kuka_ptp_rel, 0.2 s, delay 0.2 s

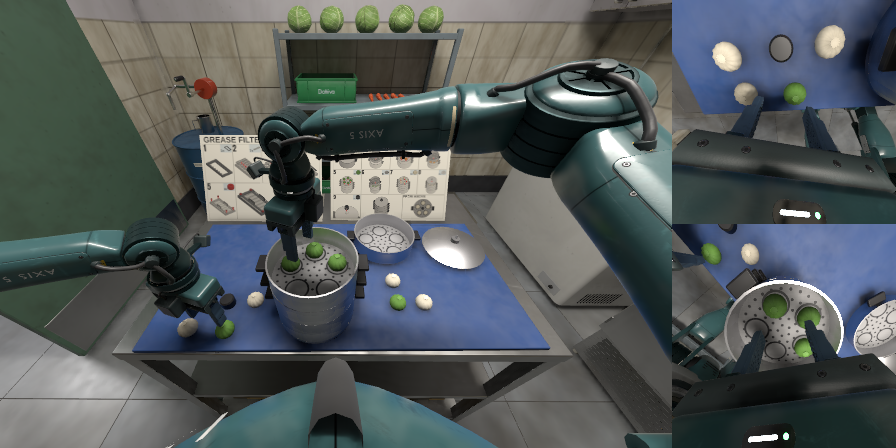R joints 109 2 -102 84 -70 80 8, 427 70 214, 1 2 -100, 94 -34 1, 56. L joints 92 68 -108 127 -99 77 44, 348 267 85, 1 0 -100, -28 -96 -1, 56. Torso joints 388. Base. Head 0 40. Camera 114 0 525, 77 0 -64, 0 -100 0

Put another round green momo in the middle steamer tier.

R: PTP_REL {A1 1.58, A2 9.25, A3 -1.10, A4 8.53, A5 -1.47, A6 -1.85, A7 3.99}
L: PTP_REL {A1 -1.19, A2 -0.34, A3 0.49, A4 -0.14, A5 -0.75, A6 -0.17, A7 0.42}
SET_torso({t1 1.9})
